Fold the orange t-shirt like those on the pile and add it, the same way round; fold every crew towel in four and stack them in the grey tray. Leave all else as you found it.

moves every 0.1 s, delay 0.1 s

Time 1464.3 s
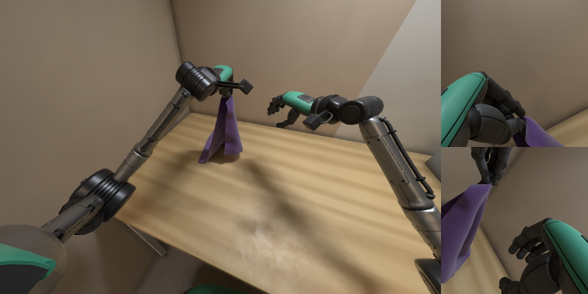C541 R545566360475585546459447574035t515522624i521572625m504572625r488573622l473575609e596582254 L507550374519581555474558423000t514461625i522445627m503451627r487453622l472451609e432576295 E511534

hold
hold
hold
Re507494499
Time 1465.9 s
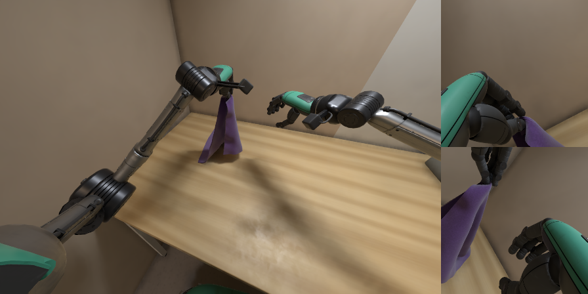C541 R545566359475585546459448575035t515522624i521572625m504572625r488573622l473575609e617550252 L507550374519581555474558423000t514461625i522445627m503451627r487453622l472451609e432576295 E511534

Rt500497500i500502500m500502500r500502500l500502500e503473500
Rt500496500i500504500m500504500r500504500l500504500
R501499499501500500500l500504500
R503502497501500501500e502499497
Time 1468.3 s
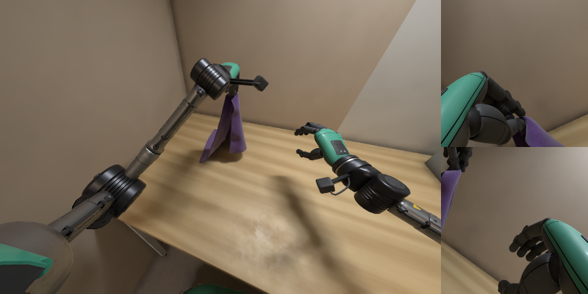C541 R562578341478562575501423564043t515518624i521576625m504576625r488577622l473579609e621568219 L512548375515580557479559422000t514461625i522446627m503451627r487453622l472451609e438575297 E511534

R498509493502509509500 L505498500500498500500
R499508494502509509500 L505498500
R499508495503510508500 L506498499500498500500
R499507495503510508500 L506498499500498500500
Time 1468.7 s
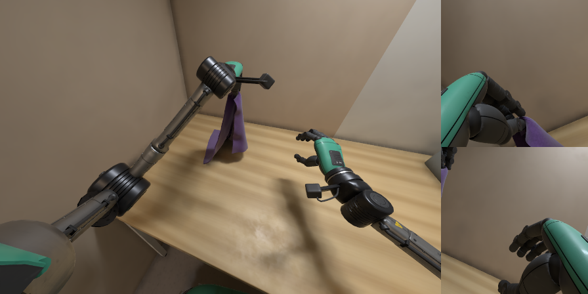C541 R562581339481557580519422560043t515518624i521576625m504576625r488577622l473579609e615578215 L514547375514581558481559422000t514461625i522446627m503451627r487453622l472451609e441574298 E511534

R498508495502509508500 L506497499500498500500
R498507495502509509500 L506497500500497500500
R499508495503510509500 L506498499500497500500
R499507496503510508500e478520495 L507498499501497500500
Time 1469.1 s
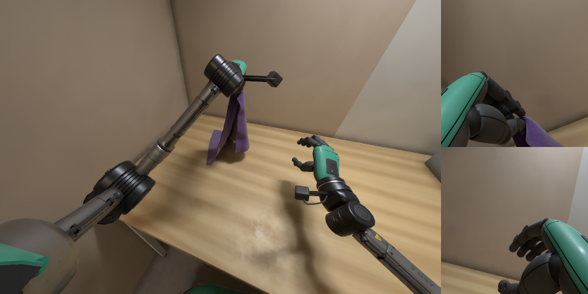C541 R562584337485552584536424553043t515518624i521576625m504576625r488577622l473579609e607588212 L516547375512581558485559421000t514461625i522446627m503451627r487453622l472451609e444573299 E511534

R498507496503510508500e479517497 L508498498501497500500
R498507497503509509500e478516497 L508497499500496500500e507494503
R498507497503509509500 L508497499500497500500e505491505
R498507497503509509500 L508497498500497500500e504490505
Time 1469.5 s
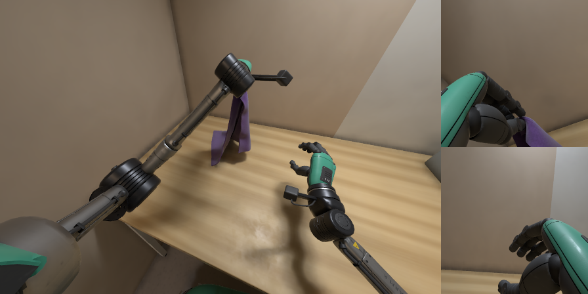C541 R562587336491547588552427544043t515518624i521576625m504576625r488577622l473579609e598595210 L519546375509580559488559420000t514461625i522446627m503451627r487453622l472451609e448572300 E511534

R496507497503508509500 L508498498500497500500e505491505
R495506498503508509500 L509497498500497500500e506490505
R495507499503508509500 L510498498500497500500e507490505
R494506499503508510500e469513500 L510497498500497500500e507489505
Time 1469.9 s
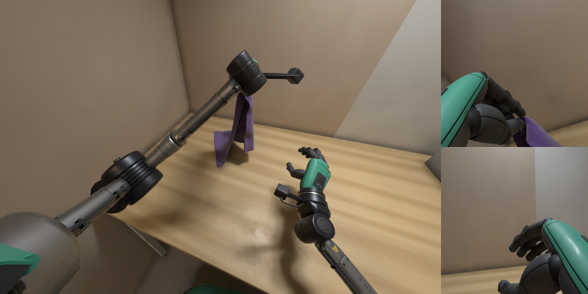C541 R560589335496542591566433534043t515518624i521576625m504576625r488577622l473579609e588601209 L523545374506580559491559420000t514461625i522446627m503451627r487453622l472451609e449568302 E511534

R492506499503508510500e466513500 L511497498500497500500e508489504
R491506500504509509500 L510496498500496500500e510490503
R491506500504509509500 L510497497500496500500
R490506500504508509500 L511498497500497500500
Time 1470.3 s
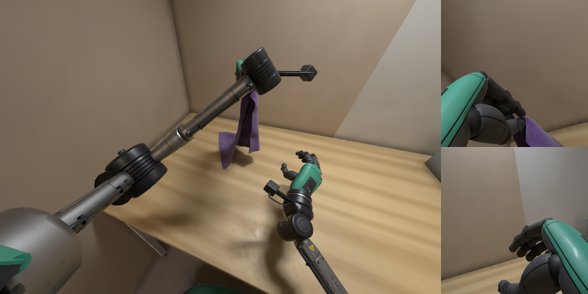C541 R558592335500538593577440524043t515518624i521576625m504576625r488577622l473579609e576606209 L526544374504580559495559420000t514461625i522446627m503451627r487453622l472451609e453564303 E511534

R490506501503508509500e481505510 L512498497500497500500
R489505502503508509500e484504512 L511497498500497500500
R490504502503508509500e487503514 L511497498500497500500
R490504502503507508500e492501515 L511498498500497500500
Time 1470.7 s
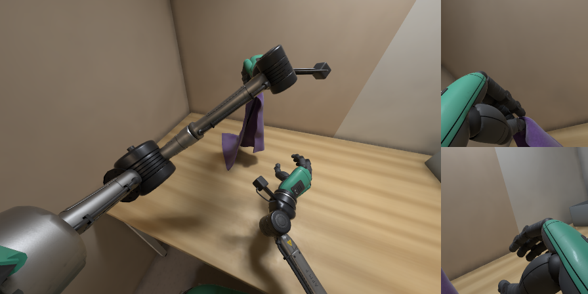C541 R554594335508533594587451510043t515518624i521576625m504576625r488577622l473579609e567608213 L531543373501581559499559419000t514461625i522446627m503451627r487453622l472451609e458562303 E511534

R490504502503506508500e497500517 L510497497
R491504502502506507500e497500515 L509497497500498500500
R492504501502505506500e494500513 L508498498500498500500
R492502501502505505500e494500511 L508498498500498500500
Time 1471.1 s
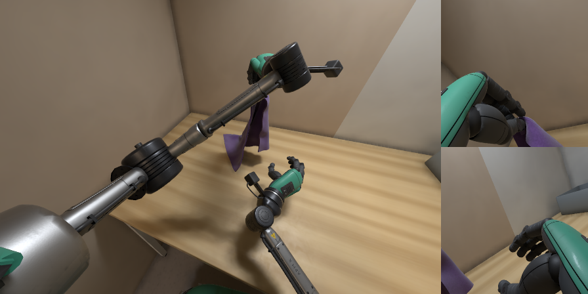C541 R550596336513531594592461500043t515518624i521576625m504576625r488577622l473579609e564608219 L535543372499581559502559419000t514461625i522446627m503451627r487453622l472451609e463560303 E511534

R493502502501504505500e495499511 L506498499500498500500
R494501502501503505500e496499511 L506498499
R495501501501503504500e498499509 L505498498500499500500
R496501501501503503500e500499509 L504499498500499500500
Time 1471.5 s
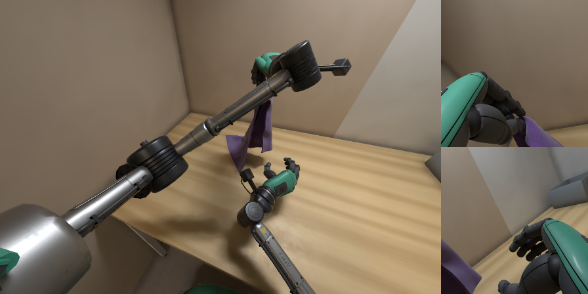C541 R548597336516530594594467495043t515518624i521576625m504576625r488577622l473579609e562608224 L538542372497581559503559419000t514461625i522446627m503451627r487453622l472451609e467558303 E511534

R497501501501502502500e502499508 L503499499e501494502
R498501501e504499507 Le498492503
R498501500500501501500e505499506 L501499500500499500500
Re504499505 Le498495502
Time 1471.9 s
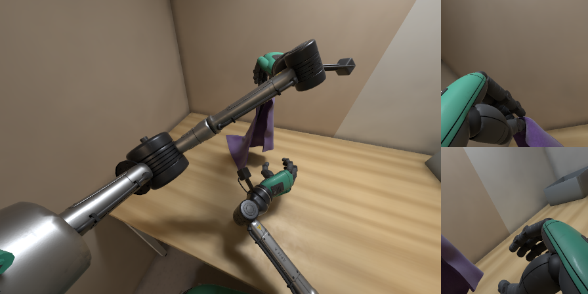C541 R546597337517529594595470492043t515518624i521576625m504576625r488577622l473579609e563608227 L539542371497581559504559420000t514461625i522446627m503451627r487453622l472451609e467556303 E511534

hold
hold
hold
hold
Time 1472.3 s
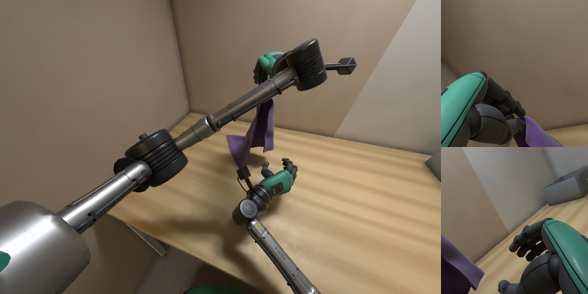C541 R546597337518529594595470491043t515518624i521576625m504576625r488577622l473579609e564607228 L539542371496581559505559420000t514461625i522446627m503451627r487453622l472451609e467555304 E511534

hold
hold
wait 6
R499499501
R498499503501501500500
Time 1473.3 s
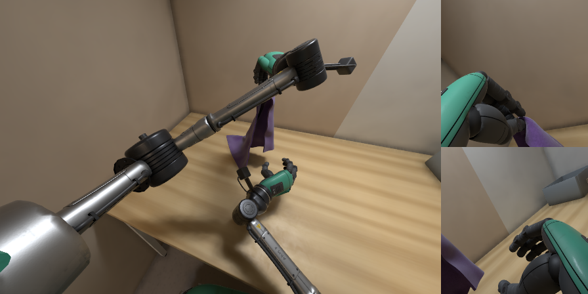C541 R546597337518529594595470491043t515518624i521576625m504576625r488577622l473579609e564607228 L539542371496581559505559420000t514461625i522446627m503451627r487453622l472451609e467555304 E511534

R496500505501502500500
R494501508501503500500
R492500511502505501500
R492499513503506501500
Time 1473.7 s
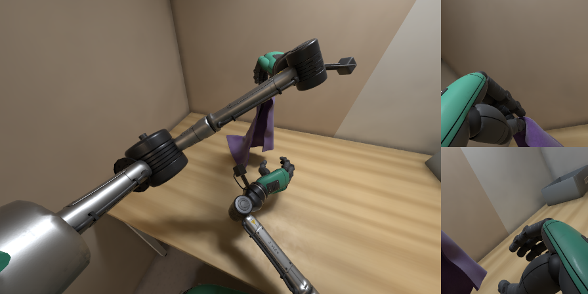C541 R545597339520528594595471488043t515518624i521576625m504576625r488577622l473579609e561607231 L539542371496581559505559420000t514461625i522446627m503451627r487453622l472451609e467555304 E511534

R493500514502506501500
R494500514502506501500
R496501515502506501500
R497501515502506501500e491491522
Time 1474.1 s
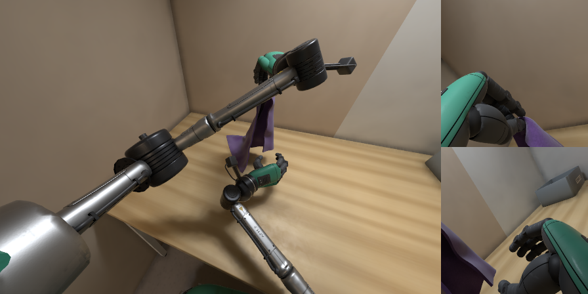C541 R542597344528525593594472479043t515518624i521576625m504576625r488577622l473579609e554605238 L539542371496581559505559420000t514461625i522446627m503451627r487453622l472451609e467555304 E511534

R499500515502506501500e497489525
R500500516503506501500e499487526
R501500516502505501500e498486526
R502500516502505501500e498486524
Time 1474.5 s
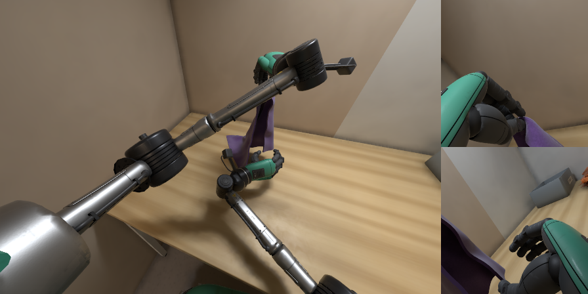C541 R542598351536522591592474470043t515518624i521576625m504576625r488577622l473579609e551601248 L539542371496581559505559420000t514461625i522446627m503451627r487453622l472451609e467555304 E511534

R504500515501504501500e499487521
R505500514e501490516
R505499512e503492512
R505499509500500500500e504494509
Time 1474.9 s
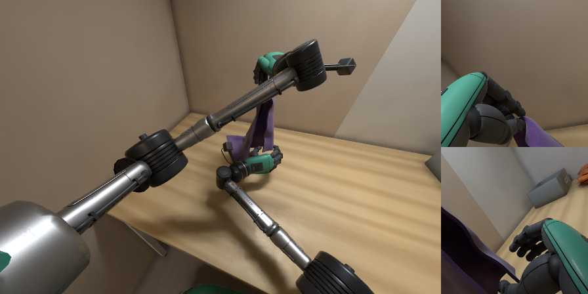C541 R544598358541521589590476464043t515518624i521576625m504576625r488577622l473579609e550596256 L539542371496581559505559420000t514461625i522446627m503451627r487453622l472451609e467555304 E511534

R504500506e504495507
R502499503e505496505
R501500501
hold
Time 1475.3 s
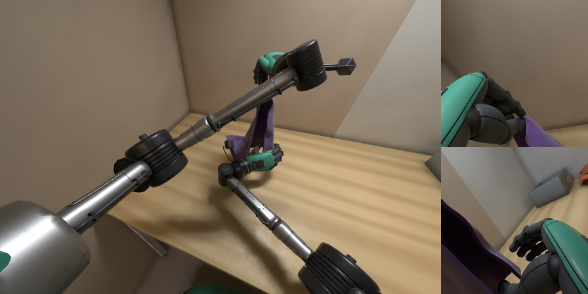C541 R545598360541520589590476464043t515518624i521576625m504576625r488577622l473579609e552594260 L539542371496581559505559420000t514461625i522446627m503451627r487453622l472451609e467555304 E511534

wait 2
Rt500505500i500495500m500496500r500495500l500495500
Re503499502
Rm500496500r500495500l500495500
Rt500503500i500496500m500496500r500495500l500495500
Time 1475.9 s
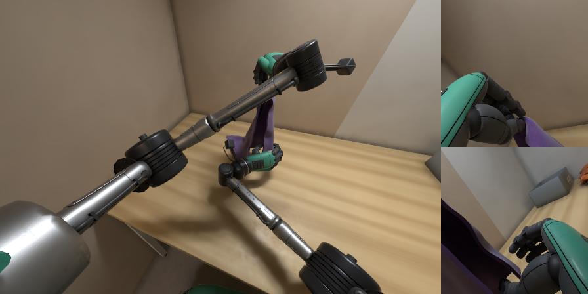C541 R545598360541521589590476464036t515521624i521572625m504573625r488573622l473575609e553593260 L539542371496581559505559420000t514461625i522446627m503451627r487453622l472451609e467555304 E511534

R499500500t500503500i500496500m500496500r500495500l500495500
Ri500496500m500496500r500495500l500495500
Rt500503500i500496500m500496500r500495500l500495500
Rt500503500i500496500m500496500r500495500l500495500
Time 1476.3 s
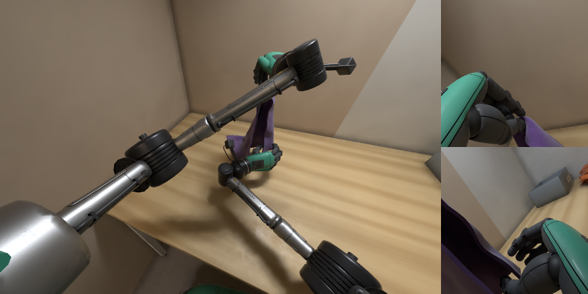C541 R545598360541521589590476464028t515525624i521568625m504569625r488567622l472569609e553593260 L539542371496581559505559420000t514461625i522446627m503451627r487453622l472451609e467555304 E511534

Rt500503500i500496500m500496500r500495500l500495500
Rt500503500i500495500m500496500r500495500l500495500
Rt500503500i500495500m500496500r500495500l500495500
Rt500504500i500495500m500496500r500495500l500495500
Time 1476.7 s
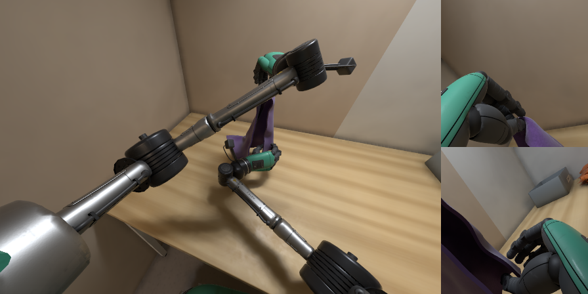C541 R545598360541521589590476464021t515527624i521563625m504564625r488562622l472564609e553593260 L539542371496581559505559420000t514461625i522446627m503451627r487453622l472451609e467555304 E511534

Rt500504500i500495500m500496500r500495500l500495500
Rt500504500i500495500m500496500r500495500l500495500
Rt500504500i500495500m500496500r500495500l500495500
Rt500504500i500495500m500496500r500495500l500495500
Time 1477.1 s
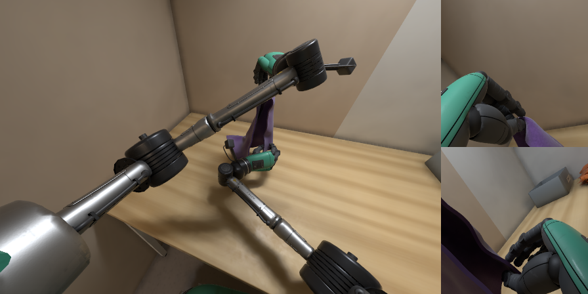C541 R545598360541521589590476464010t515532624i521557625m504559625r488555622l472557609e553593260 L539542371496581559505559420000t514461625i522446627m503451627r487453622l472451609e467555304 E511534

Rt499504500i500495500m500495500r500495500l501495500
Rt499504500i500494499m500495500r500495500l501495500
Rt500505500i500494498m500495500
Rt500506500m500495500
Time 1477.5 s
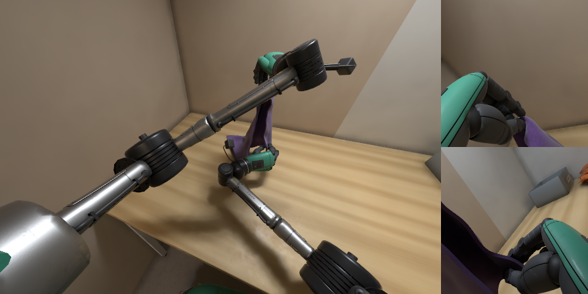C541 R545598360541521589590476464002t515535625i521552626m504553625r488548622l472550609e553593260 L539542371496581559505559420000t514461625i522446627m503451627r487453622l472451609e467555304 E511534

Rt500502500m500495500
Rt501511497i499493498m500497499
Rt503529488i498484494m500493496
Rt506543477i497476489m501489493
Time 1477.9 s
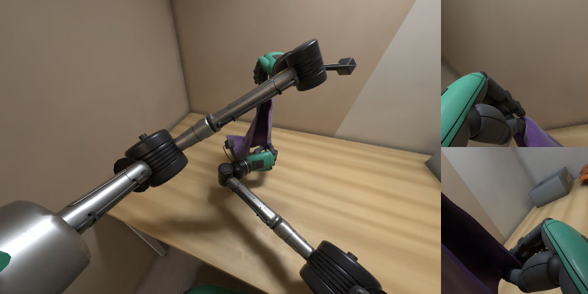C541 R545598360541521589590476464000t515535626i521551626m504550626r488547622l473549609e553593260 L539542371496581559505559420000t514461625i522446627m503451627r487453622l472451609e467555304 E511534

Rt507546473i497474486m501488492
R499500499e504498503
Re505497504
Rm500487492
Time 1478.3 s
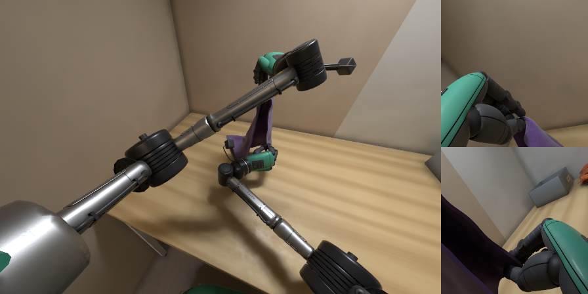C541 R545598360541521589590476464000t516538625i521550626m506550626r488547622l473548609e553593261 L539542371496581559505559420000t514461625i522446627m503451627r487453622l472451609e467555304 E511534

Re504497503
R499500499m501486493
Ri496473486m503488494e505496504
R499500499t506543474
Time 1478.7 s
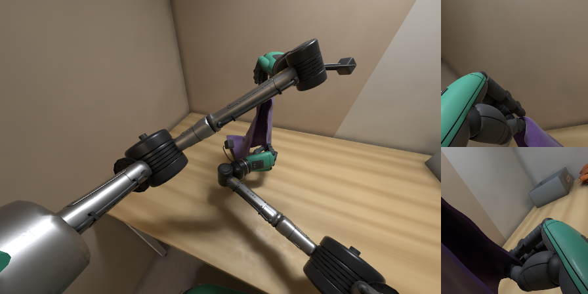C541 R545598360541520589590476464000t515540624i521551626m502548625r488546622l473548609e555592262 L539542371496581559505559420000t514461625i522446627m503451627r487453622l472451609e467555304 E511534

hold
Rt506545473m502488493e502498502
hold
Rm502487493
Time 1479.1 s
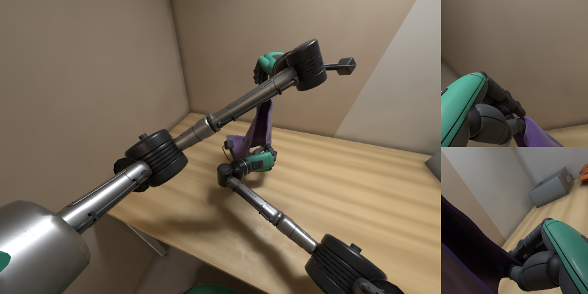C541 R544598360541521589590476464000t516539625i522550626m503548625r488546622l473548609e556591263 L539542371496581559505559420000t514461625i522446627m503451627r487453622l472451609e467555304 E511534

hold
hold
hold
hold
hold
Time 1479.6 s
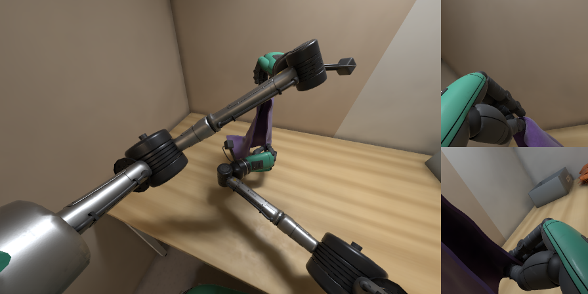C541 R544598360541521589590476464000t516540625i522550626m503548625r488546622l473548609e556591263 L539542371496581559505559420000t514461625i522446627m503451627r487453622l472451609e467555304 E511534

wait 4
R500500500500499500500 L499500500
R501499500499498499500 L497500500500501500500
R501498500499497498500 L496500500
R502497500498497497500 L495499500500502500500
R502497499498496496500 L495499499
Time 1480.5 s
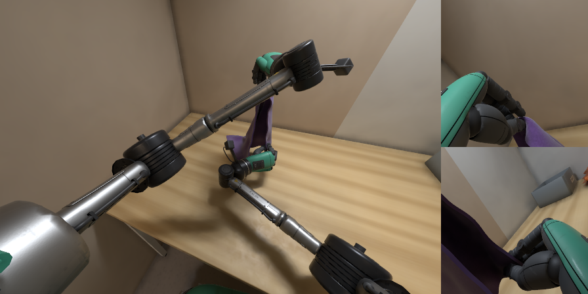C541 R545598360538521590591474467000t516540625i522550626m503548625r488546622l473548609e558591263 L538542371497581559504559419000t514461625i522446627m503451627r487453622l472451609e466555304 E511534

R503496500497494495500 L493499499500502500500
R503495500497493494500 L492500500500502500500
R503494500496492493500 L490499500500503500500
R503493500496492493500 L489499500500503500500
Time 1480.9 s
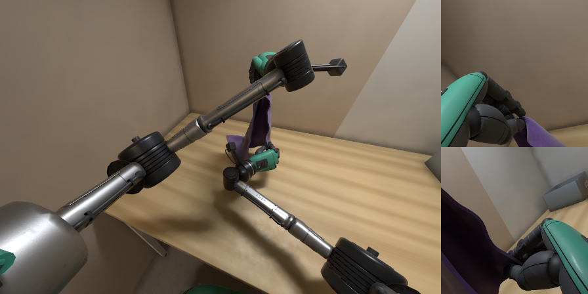C541 R545596360533522592591466476000t516540625i522550626m503548625r488546622l473548609e563592262 L535542371499581559501559419000t514461625i522446627m503451627r487453622l472451609e462557304 E511534

R504491500496491492500 L488498500500504500500
R504489500495489491500 L488498500500504500500
R504488500495489491500 L487497500500504500500
R504486500495489491500 L486496499500504500500
